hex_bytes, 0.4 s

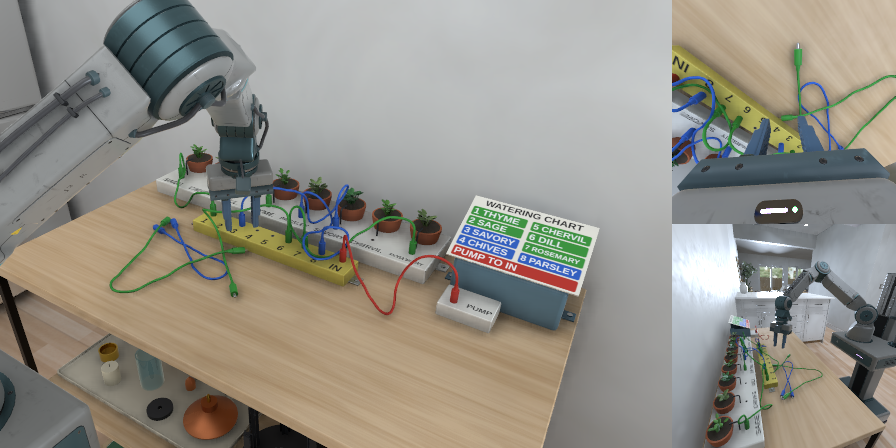R -159 517 878, -4 99 16, -95 1 -31, 39. Base. Camera 625, 2 51 86, 100 -4 0

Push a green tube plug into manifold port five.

7C08B68617D8AFB2359CA800800800
